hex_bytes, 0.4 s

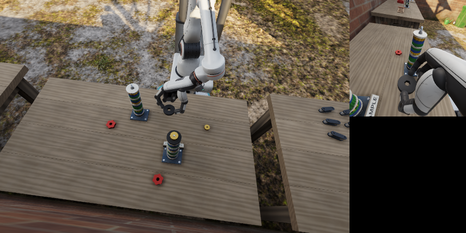R 0 689 424, -16 90 -39, -92 1 40, 32, tips 22 30 161, 23 103 162, 9 64 89, -15 61 79, -31 59 72. Base. Camera 853, 3 87 49, 100 -4 0

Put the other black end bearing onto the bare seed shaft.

9B4AE45087817F192BE01800800800800800800800800800800800800800800800800800800
